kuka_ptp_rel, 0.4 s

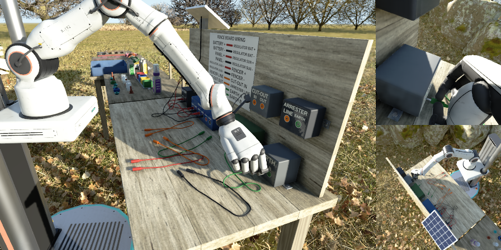R joints 8 53 86 115 -30 -36, 794 -179 28, 31 12 -94, 28 -96 -3, 0, tips 23 52 155, 26 77 157, 9 64 89, -14 61 79, -32 60 72. Torso joints 591. Base. Camera 520 -806 495, 6 91 -42, 100 -7 0

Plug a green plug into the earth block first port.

PTP_REL {A1 0.11, A2 -0.43, A3 0.79, A4 -0.82, A5 0.20, A6 0.71}
SET_thumb({thumb_x -1.6, thumb_y -8.7, thumb_z 5.8})
SET_index({index_x -1.8, index_y 7.8, index_z 7.0})
SET_middle({middle_x 0.0, middle_y 1.0, middle_z -3.1})
SET_ring({ring_x -0.8, ring_y 2.0, ring_z -1.8})
SET_little({little_x -0.6, little_y 1.0, little_z -2.1})
